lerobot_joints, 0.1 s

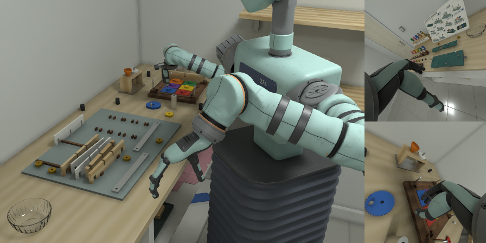R joints -30 35 56 109 54 -111 92, 80 -708 110, -4 -3 -100, -16 -99 3, 24, tips 13 21 104, 18 57 105, 3 58 106. L joints 71 87 -42 113 108 -94 74, 484 315 361, 0 0 -100, -100 0 0, 81, tips 13 10 103, 18 -89 104, 3 -90 105. Torso joints 295. Base. Camera 738 865 828, -38 -79 -48, -91 42 2
{"right_j1.pos": -30.2, "right_j2.pos": 35.4, "right_j3.pos": 56.4, "right_j4.pos": 109.0, "right_j5.pos": 53.6, "right_j6.pos": -111.4, "right_j7.pos": 91.9, "right_grip.pos": 29, "right_thumb_x.pos": 13.3, "right_thumb_y.pos": 21.0, "right_thumb_z.pos": 104.1, "right_index_x.pos": 17.6, "right_index_y.pos": 57.3, "right_index_z.pos": 105.2, "right_middle_x.pos": 3.4, "right_middle_y.pos": 57.5, "right_middle_z.pos": 105.5, "left_j1.pos": 70.5, "left_j2.pos": 87.5, "left_j3.pos": -42.0, "left_j4.pos": 113.1, "left_j5.pos": 108.0, "left_j6.pos": -93.9, "left_j7.pos": 73.6, "left_grip.pos": 100, "left_thumb_x.pos": 12.7, "left_thumb_y.pos": 10.3, "left_thumb_z.pos": 103.3, "left_index_x.pos": 17.8, "left_index_y.pos": -89.0, "left_index_z.pos": 104.3, "left_middle_x.pos": 3.4, "left_middle_y.pos": -89.5, "left_middle_z.pos": 105.3, "t1.pos": 295.0, "forward.pos": 0.0, "left.pos": 0.0, "turn_left.pos": 0.0}

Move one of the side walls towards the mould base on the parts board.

{"right_j1.pos": -32.4, "right_j2.pos": 34.6, "right_j3.pos": 55.1, "right_j4.pos": 112.7, "right_j5.pos": 54.7, "right_j6.pos": -106.3, "right_j7.pos": 85.1, "right_grip.pos": 29, "right_thumb_x.pos": 13.2, "right_thumb_y.pos": 20.7, "right_thumb_z.pos": 104.1, "right_index_x.pos": 17.6, "right_index_y.pos": 57.3, "right_index_z.pos": 105.2, "right_middle_x.pos": 3.4, "right_middle_y.pos": 57.6, "right_middle_z.pos": 105.5, "left_j1.pos": 70.5, "left_j2.pos": 87.5, "left_j3.pos": -42.0, "left_j4.pos": 113.1, "left_j5.pos": 108.0, "left_j6.pos": -93.8, "left_j7.pos": 73.6, "left_grip.pos": 100, "left_thumb_x.pos": 12.7, "left_thumb_y.pos": 10.3, "left_thumb_z.pos": 103.3, "left_index_x.pos": 17.8, "left_index_y.pos": -89.0, "left_index_z.pos": 104.3, "left_middle_x.pos": 3.4, "left_middle_y.pos": -89.5, "left_middle_z.pos": 105.3, "t1.pos": 295.1, "forward.pos": 0.1, "left.pos": 0.1, "turn_left.pos": 0.0}
